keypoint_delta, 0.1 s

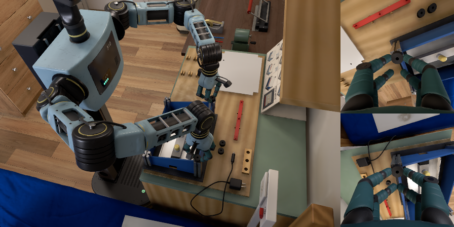R 31 830 453, 0 100 0, -90 0 43, 19, tips 19 -17 131, 19 18 131, -19 6 127, -19 -8 127. L 85 830 716, 0 100 0, -62 0 -79, 20, tips 19 18 131, 19 -18 131, -19 -15 130, -19 15 130. Base. Camera 1793, -7 79 61, 100 9 0

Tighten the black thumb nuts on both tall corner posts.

R508500493477499495523499503t500506498i500493498m500504501r500496501 L510500506501500525497500476t500492497i501512495m500507497r500493497 B500500500
